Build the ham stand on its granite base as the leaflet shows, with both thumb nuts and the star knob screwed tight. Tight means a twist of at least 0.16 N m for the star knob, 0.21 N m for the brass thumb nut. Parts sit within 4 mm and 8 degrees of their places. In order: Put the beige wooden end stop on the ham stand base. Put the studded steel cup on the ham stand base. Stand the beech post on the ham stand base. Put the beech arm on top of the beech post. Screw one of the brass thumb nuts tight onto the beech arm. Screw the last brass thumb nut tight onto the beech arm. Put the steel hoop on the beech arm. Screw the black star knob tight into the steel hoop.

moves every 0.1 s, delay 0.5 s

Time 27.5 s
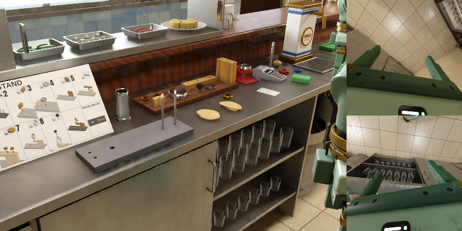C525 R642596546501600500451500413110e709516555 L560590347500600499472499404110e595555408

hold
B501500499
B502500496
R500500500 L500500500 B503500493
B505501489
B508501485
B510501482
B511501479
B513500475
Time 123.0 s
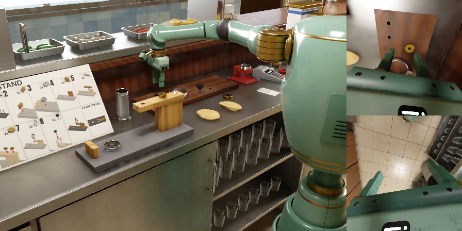C525 R737596586500600499407500538110e754515521 L481640622500600499441501581048e553578614

hold
hold
L500504499
L499508499501500500500
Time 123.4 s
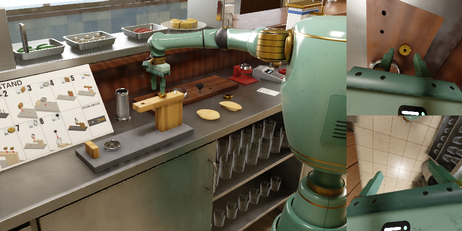C525 R737596586500600499407500538110e754515521 L481648625499600499431500573048e553584613

L499513500
L499515500
L500512499
L500508499
L500504500
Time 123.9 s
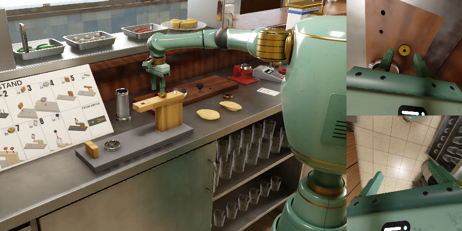C525 R737596586500600499407500538110e754515521 L481648625499600500431500572048e552585613

hold
hold
L500500500500499500468
hold
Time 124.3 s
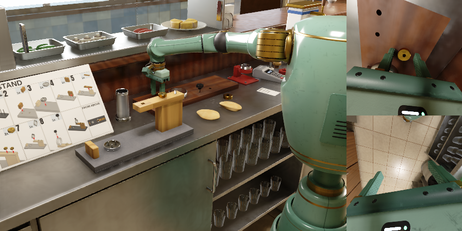C525 R737596586500600499407500538110e754515521 L480654625499600500431499572048e551588612

hold
hold
L500498499
L500494499
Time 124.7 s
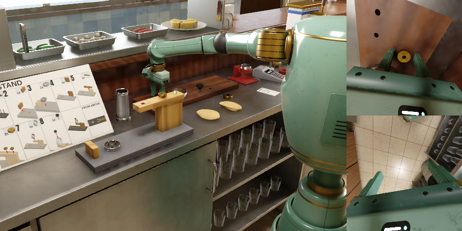C525 R737596586500600499407500538110e754515521 L480655625499600501431499572048e551589612

L500488500
L500480500
L500474500
L500476500
L501483499
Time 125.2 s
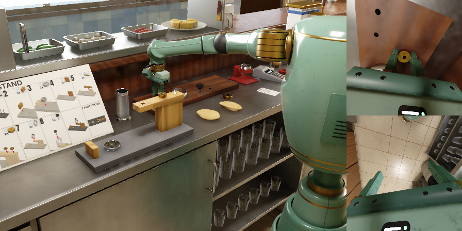C525 R737596586500600499407500538110e754515521 L480655625499600501430499572029e551589612

L500491499
hold
hold
hold
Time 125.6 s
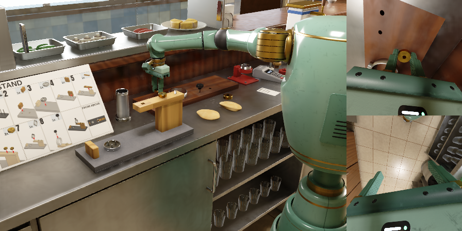C525 R737596586500600499407500538110e754515521 L480647625499600501430499572029e552584613

L502494494500493500500
L504488487500484500500
L507479475500469500500
L510472464499456499500
